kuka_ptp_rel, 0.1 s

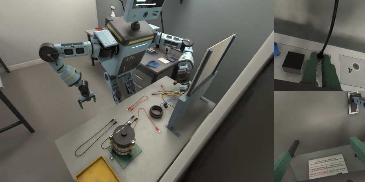R joints 85 108 -147 130 -165 32 -119, 28 -447 716, 0 2 -100, 0 100 2, 110. L joints 111 31 -112 95 53 -57 81, 610 155 872, 54 -1 -84, 0 100 -1, 11. Torso joints 444. Base. Camera 810 -714 1563, -50 56 -66, 69 72 9

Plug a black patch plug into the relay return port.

R: PTP_REL {A1 0.11, A2 0.12, A3 -0.21, A4 0.01, A5 -0.27, A6 -0.06, A7 0.09}
L: PTP_REL {A1 0.05, A2 0.51, A3 0.01, A4 1.37, A5 -0.64, A6 -0.58, A7 0.81}
L: GRIP(0.0)
